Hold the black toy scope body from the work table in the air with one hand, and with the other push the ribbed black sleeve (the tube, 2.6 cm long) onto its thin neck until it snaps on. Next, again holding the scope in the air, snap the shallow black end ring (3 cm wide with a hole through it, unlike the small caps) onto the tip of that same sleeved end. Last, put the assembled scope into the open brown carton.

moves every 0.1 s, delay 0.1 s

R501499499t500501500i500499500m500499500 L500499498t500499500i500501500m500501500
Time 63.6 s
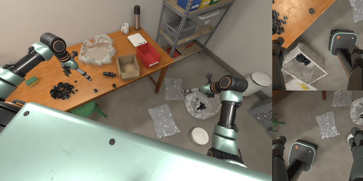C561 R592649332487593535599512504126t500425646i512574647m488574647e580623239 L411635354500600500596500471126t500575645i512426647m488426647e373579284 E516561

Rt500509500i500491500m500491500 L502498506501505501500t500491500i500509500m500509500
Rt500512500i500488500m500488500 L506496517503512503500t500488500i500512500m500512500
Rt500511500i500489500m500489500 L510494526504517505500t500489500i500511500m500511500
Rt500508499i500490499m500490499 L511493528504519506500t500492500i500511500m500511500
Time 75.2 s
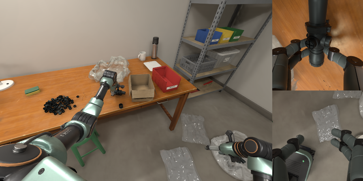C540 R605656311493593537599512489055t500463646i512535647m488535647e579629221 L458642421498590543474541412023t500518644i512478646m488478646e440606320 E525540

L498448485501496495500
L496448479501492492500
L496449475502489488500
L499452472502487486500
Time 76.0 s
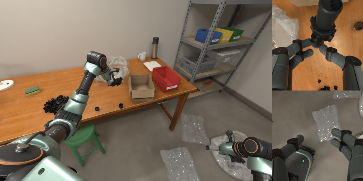C540 R605656311493593537599512489055t500463646i512535647m488535647e580629221 L459603403513587548514546413000t500497634i512496640m488496639e422602319 E525540

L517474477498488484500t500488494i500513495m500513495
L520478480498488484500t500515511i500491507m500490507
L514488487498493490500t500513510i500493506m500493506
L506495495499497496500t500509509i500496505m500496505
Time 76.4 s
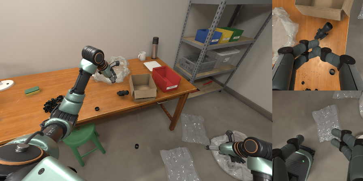C540 R605655311493593537599512489055t500463646i512535647m488535647e580629221 L466595395522584549535540415000t500500639i512493644m488493643e420601320 E525540

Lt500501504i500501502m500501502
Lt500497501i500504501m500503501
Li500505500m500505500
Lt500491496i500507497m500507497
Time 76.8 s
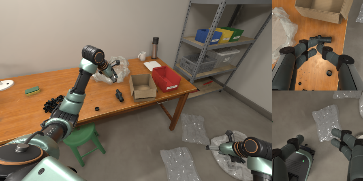C540 R605655311493593537599512489055t500463646i512535647m488535647e579629221 L467595395523584549536539415000t500506646i512492647m488492647e421601320 E525540

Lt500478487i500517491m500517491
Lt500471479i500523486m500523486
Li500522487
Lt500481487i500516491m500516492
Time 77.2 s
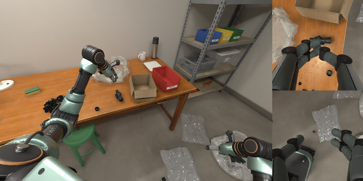C540 R605655311493593537599512489055t500463646i512535647m488535647e579629221 L467595395523584548536539415000t500498642i512498644m488498644e421601320 E525540

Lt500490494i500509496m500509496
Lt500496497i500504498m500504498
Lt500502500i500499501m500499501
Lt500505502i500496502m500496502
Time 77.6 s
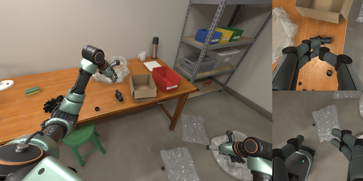C540 R605656311493593537599512489055t500463646i512535647m488535647e579629221 L467595395523584549536539415000t500499642i512498645m488498644e421601320 E525540

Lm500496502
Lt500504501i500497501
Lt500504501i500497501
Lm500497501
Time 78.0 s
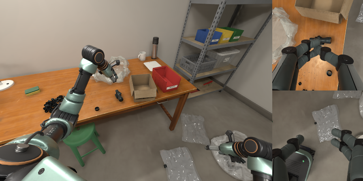C540 R605656311493593537599512489055t500463646i512535647m488535647e579629221 L467595395523584548536539415000t500501642i512496646m488496646e421601320 E525540

R498500501499503501500t500505500i500495500m500495500 L508499496500502499500t500505501i500495501m500495501
R493504506497509503500 L528499490500507498500t500515502i500486502m500486502
R488507511496515505500t500505500i500495500m500495500 L546499486500511497500t500528503i500474503m500475503
R487509513495518505500i500499500m500499500 L555500484500513496500t500529502i500474501m500474501
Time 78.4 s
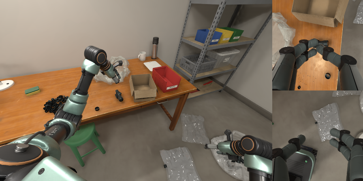C540 R603657313493593535597514481048t500467646i512532647m488532647e578629223 L474595393527584547532538413004t500510644i512489647m488488647e424602320 E525540

R487509512495519505500t500509498i500493499m500493499 L555500484499514496500m500482500
R486509512494519505500t500502500i500498500m500498500 L554500483499514496500i500491499m500491499
R486509512494518506500t500509497i500492498m500492498 L554499483499514496500t500503500m500497499
R487508512495518506500t500499501i500499500m500499500 L555500483500514496500i500500499m500500499
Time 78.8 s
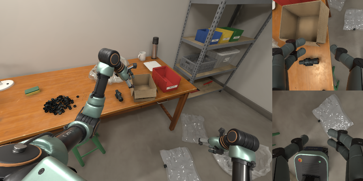C540 R597661319494596528585520451037t500473645i512527646m488527646e568629234 L499595385542582538514535408050t500534645i512467647m488467647e449608319 E525540

R488508512495518505500 L554500484500513496500t500499500
R487508512495518505500i500502501m500502501 L554500484499513496500
R486508513495518505500 L554499484499514495500
R486508512495518505500t500499500 L554500484500514495500t500499500i500501500m500501500
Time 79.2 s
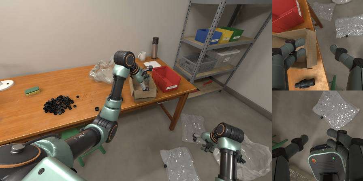C540 R592665324493597523568521430038t500472646i512527647m488527647e563627241 L522596378553580528498534406049t500534645i512468646m488468647e468608315 E525540

R486508512495518505500 L553500484500513496500
R487508512494519505500 L555500483500513496500
R487508513495518505500 L554500484500513496500
R487508513495518506500 L553500484499514496500
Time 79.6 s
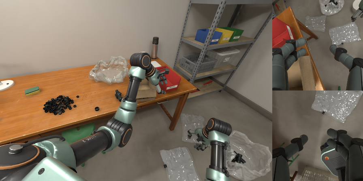C540 R587669329492598517549519415038t500471646i512527647m488527647e560625246 L542596372561577518484534407048t500533645i512469647m488468647e479606311 E525540

R487509512495518506500 L545499486499512496500
R487508512495518505500 L525499491
R486508512495519505500
R486507513495519505500 L499499499
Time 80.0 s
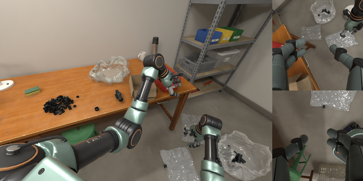C540 R581673334488598513524516404038t500471646i512527647m488527647e559621252 L557596368565575509474534410048t500533645i512469647m488468647e489602307 E525540

R486508512495518505500
R487509512495518506500
R489507510496515505500
R494503505498509503500
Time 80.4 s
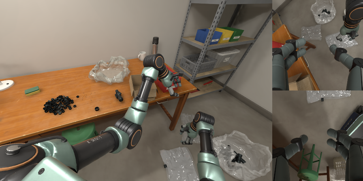C540 R576677340483598509497509400038t500471646i512527647m488527647e560617258 L557596368565575509474534410048t500533645i512469647m488468647e489602307 E525540

R497500501
hold
hold
hold
R500501499 L499501499
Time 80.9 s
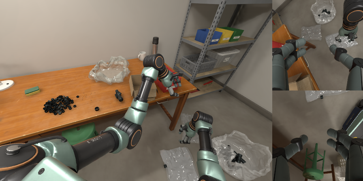C540 R575677341481598509492508401038t500471646i512527647m488527647e560615260 L557596368566575509474534410048t500533645i512469647m488468647e489602307 E525540

R500505499e501504502 L499505499e499506501
R500509499e501509502 L500509499e499510502
R500512499e501513502 L500512499e500513502
R500514499e501515502 L500514499e500515502
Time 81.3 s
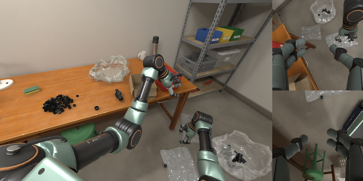C540 R575677341481598509492508401038t500471646i512527647m488527647e560615260 L557597368566575509474534410048t500533645i512469647m488468647e489602307 E525540

R499518499e501518502 L499518499e499519501
R499522499e501520502 L499522499e499522501
R499524499e501520502 L500524499e499523500
R500525499e502520502 L500526499e499524499
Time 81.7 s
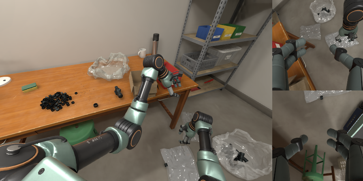C540 R575678341481598509492508401038t500471646i512527647m488527647e560614260 L557597368566575509474534410048t500533645i512469647m488468647e489601307 E525540

R500523499e501520502 L500523499e499522500
R500521499e501520502 L499521499e499522501
R500519500e501519502 L499519499e499521502
R499520499e501520502 L499520499e499521501
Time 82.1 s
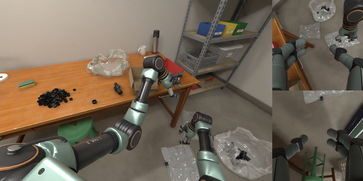C540 R575679341482598509492508401038t500471646i512527647m488527647e561614260 L557598368566575509474534410048t500533645i512469647m488468647e489602307 E525540

R499520499e501520502 L500520499e499521502
R499520499e501520502 L500520499e499521501
R500519499e501520502 L500519499e500520502
R500521499e501521502 L500521499e499522501
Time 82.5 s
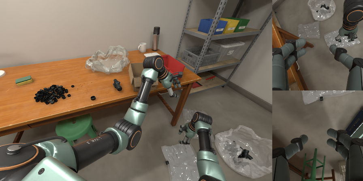C540 R575679341481598509492508401038t500471646i512527647m488527647e561614260 L557598368566575509474534410048t500533645i512469647m488468647e489602307 E525540

R500520499e501520502 L500520499e499521502
R500522499e501520502 L499522499e499522501
R500520499e501520502 L499520499e499521501
R500520499e501520502 L499520499e499521501
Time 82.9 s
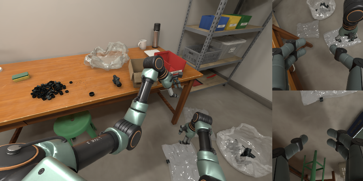C540 R575679341481598509492508401038t500471646i512527647m488527647e561614260 L557598368566575509474534410048t500533645i512469647m488468647e489602307 E525540

R499519500e501520502 L500519499e499521501
R499519500e500520502 L500519499e500520502
R500522499e501521502 L500522499e499522501
R500522499e501521501 L500522500e499522501
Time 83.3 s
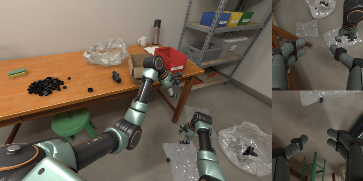C540 R575679341482598509492508401038t500471646i512527647m488527647e561614260 L557598368566575509474534410048t500533645i512469647m488468647e489602307 E525540

R500521499e501521501 L500521500e499522501
R499519499e500521502 L499519499e499521502
R500519499e500521502 L499519499e499521501
R500521499e501520502 L499521499e499522501
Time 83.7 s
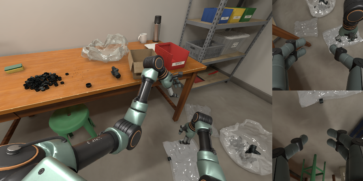C540 R575679341482598509492508401038t500471646i512527647m488527647e561615260 L557598368566575509474534410048t500533645i512469647m488468647e489603307 E525540

R500521500e501520502 L500521499e499522501
R500521500e501520502 L500521499e499522500
R499520499e500521502 L500520499e500521501
R500521499e500520501 L500521499e499522501
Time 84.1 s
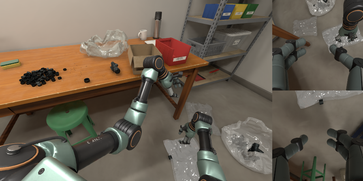C540 R575679341481598509492508401038t500471646i512527647m488527647e561615260 L557598368566575509474534410048t500533645i512469647m488468647e489603307 E525540

R500519499e500520501 L500519499e499520501
R500520499e501520502 L500520499e499521501
R499519500e500520502 L500519500e499521501
R499521500e501520502 L499521500e499522501
